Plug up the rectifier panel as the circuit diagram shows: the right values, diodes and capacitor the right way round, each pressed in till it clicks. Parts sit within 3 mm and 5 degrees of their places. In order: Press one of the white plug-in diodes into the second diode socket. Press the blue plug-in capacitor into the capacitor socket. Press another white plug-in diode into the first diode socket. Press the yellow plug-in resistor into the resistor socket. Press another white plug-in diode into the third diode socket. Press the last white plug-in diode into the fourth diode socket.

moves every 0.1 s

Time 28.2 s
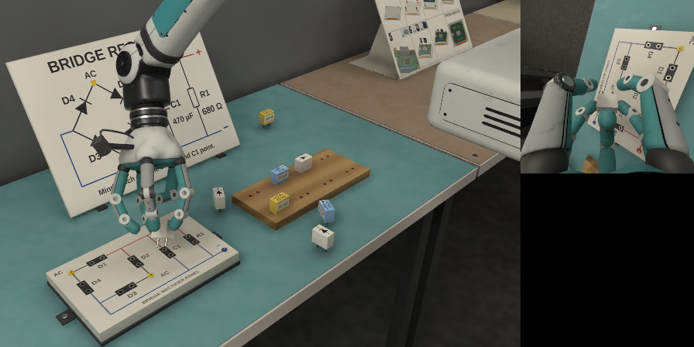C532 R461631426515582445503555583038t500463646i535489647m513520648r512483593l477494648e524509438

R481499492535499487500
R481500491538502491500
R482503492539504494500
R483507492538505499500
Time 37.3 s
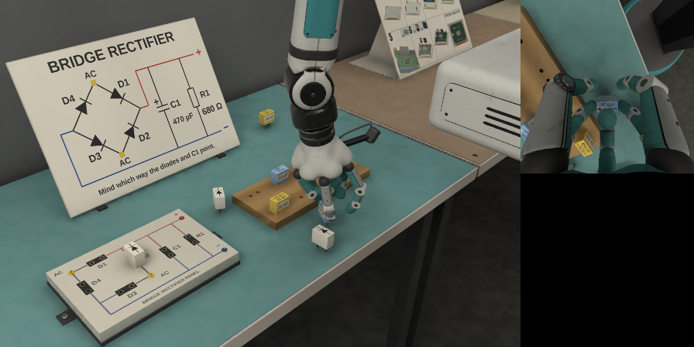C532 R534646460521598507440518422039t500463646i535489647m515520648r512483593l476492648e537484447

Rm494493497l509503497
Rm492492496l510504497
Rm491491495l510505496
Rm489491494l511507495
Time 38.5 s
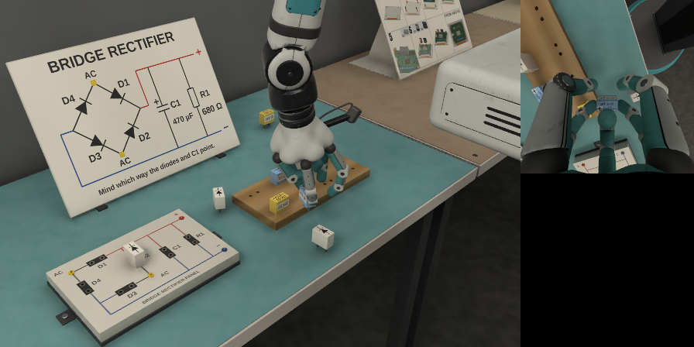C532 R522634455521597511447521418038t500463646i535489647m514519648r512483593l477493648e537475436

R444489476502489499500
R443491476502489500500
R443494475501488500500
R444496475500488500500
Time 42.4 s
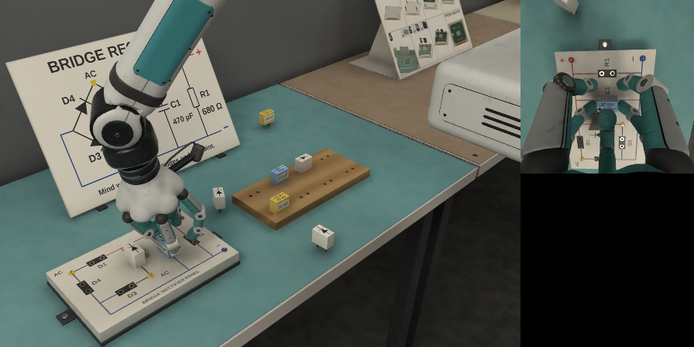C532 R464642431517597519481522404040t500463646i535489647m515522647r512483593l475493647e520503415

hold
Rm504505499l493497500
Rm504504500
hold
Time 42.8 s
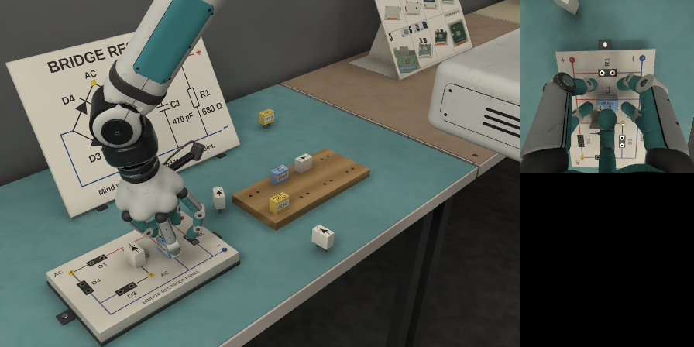C532 R464642431517597519480522405044t500463646i535489647m519527646r512483593l468490647e520503415

hold
hold
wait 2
R502491500
R503482502500501500500
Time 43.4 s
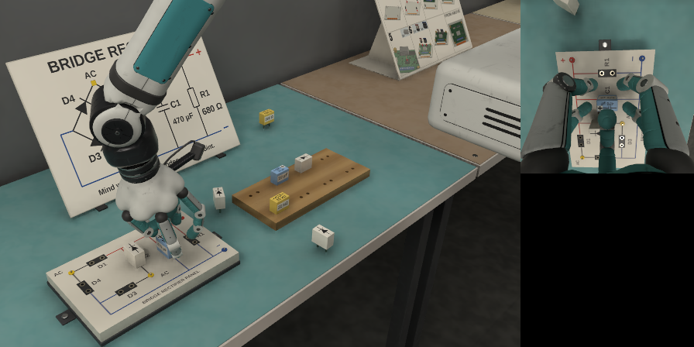C532 R464641431517597519480522405045t500463646i535489647m520528647r512483593l467489647e520502415

R507473513498504502500
R514470526496509503500
R520476538494513505500
R524486545493516506500
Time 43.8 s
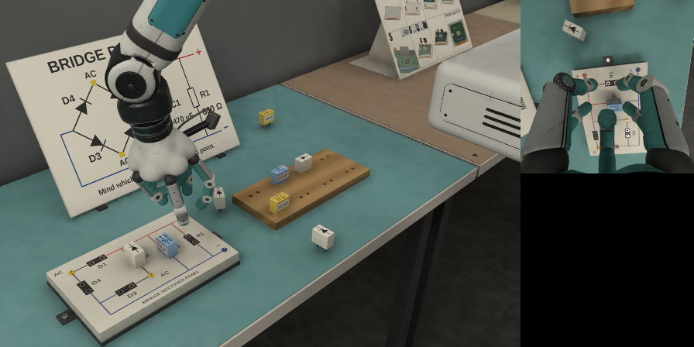C532 R469630441514598512468516407045t500463646i535489647m520528647r512483593l467489647e525490422

R526494549494518507500
R527500549495518507500
R527506547496518507500
R524511544497517507500
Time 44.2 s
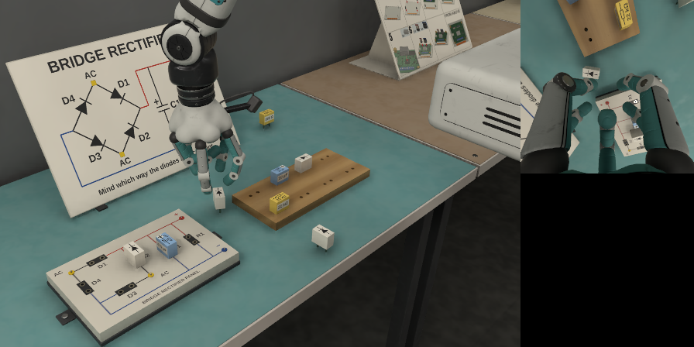C532 R480630461505600502444504418045t500463646i535489647m520528647r512483593l467489647e532485438

R517514531499512505500
R510513516500506503500
R504507505
R502502501
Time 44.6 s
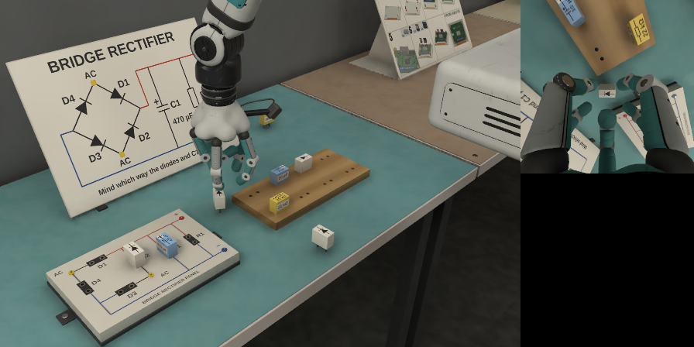C532 R484636470500600500434500425045t500463646i535489647m520528647r512483593l467489647e534487445

hold
hold
R502507500500501500500
R502515500500502500500
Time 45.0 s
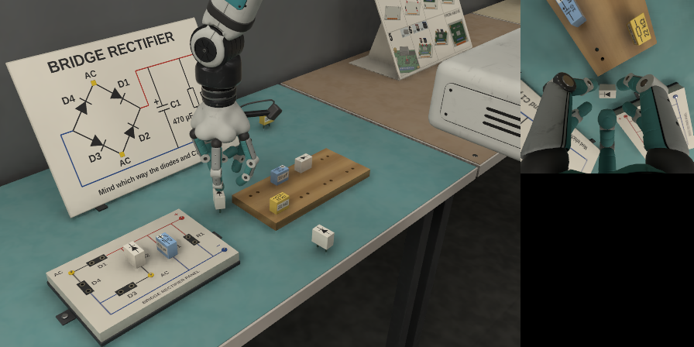C532 R485637470500600500434500425045t500463646i535489647m520528647r512483593l467489647e534488445

R501519500
R501518500
R502514499
R501509500500500501500
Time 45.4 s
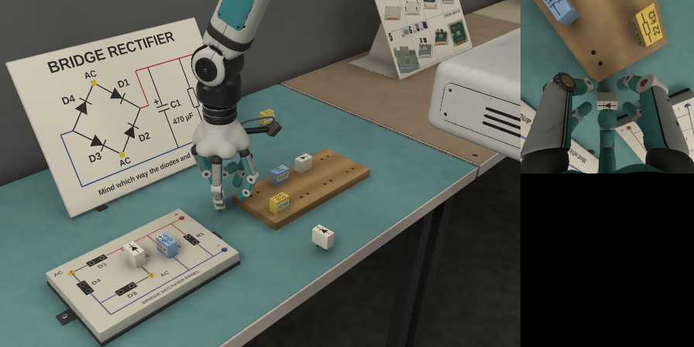C532 R485645470501600500433500426045t500463646i535489647m520528647r512483593l467489647e531494446

hold
hold
hold
hold
Rm496495501l506502501
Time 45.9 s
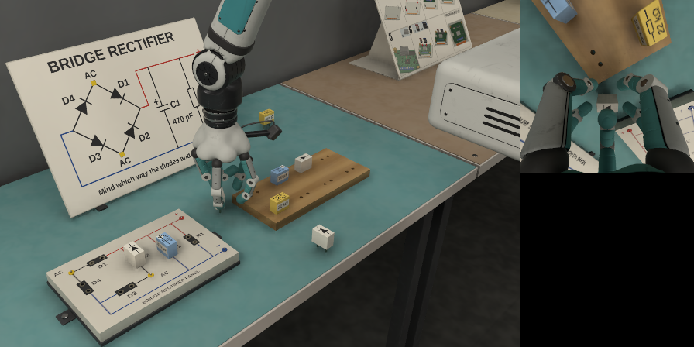C532 R484646470500600500433500426045t500463646i535489647m520528647r512483593l467489647e531495447

hold
hold
Rm496494500l508502499
Rm495494499l508503498
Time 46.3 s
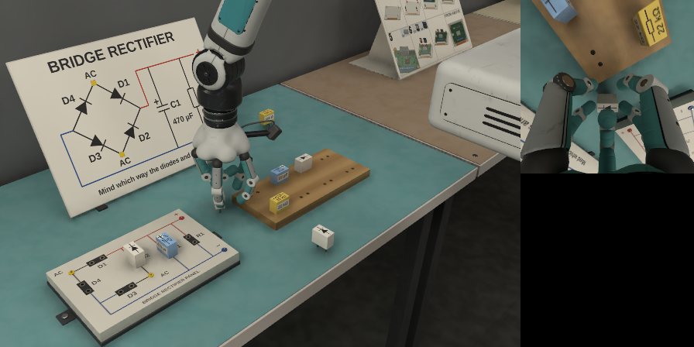C532 R484646470500600500433500426040t500463646i535489647m516522648r512483593l475492648e531495447

Rm495494499l507502499
Rm496495499l506502499
Rm494493498l508503498
Rm494492497l509504497
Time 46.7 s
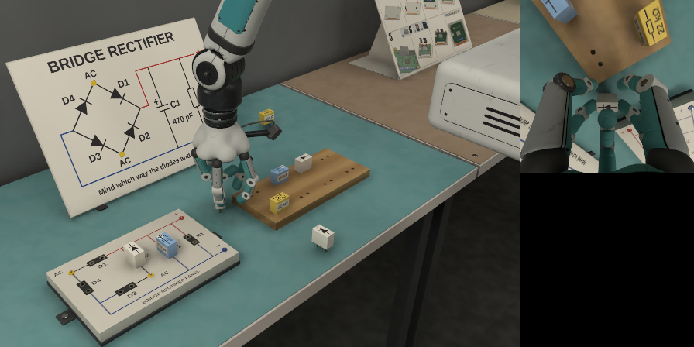C532 R484646470500600500433500426038t500463646i535489647m515519648r512483593l478492648e531495447

Rm492492496l509506496
Rm490491494l510507495
Rm489492494l511509494
R502498500m488492494l511509494
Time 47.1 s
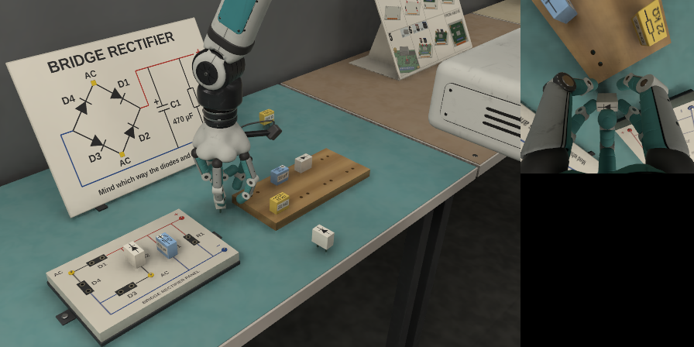C532 R485646470500600500433500426038t500463646i535489647m514518648r512483593l478492648e531495447

R502491500
R499481497500502500500
R487472486500509500500
R473468473499517500500
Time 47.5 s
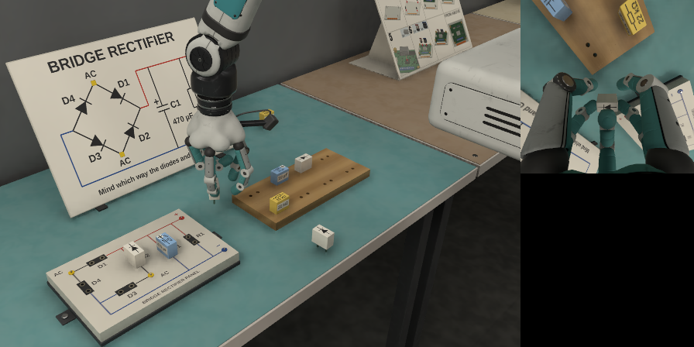C532 R481637466500600500426500432038t500463646i535489647m514519648r512483593l477493648e532490444

R462474461499524500500
R456482456499528499500
R454488454499529499500
R453491454499530499500
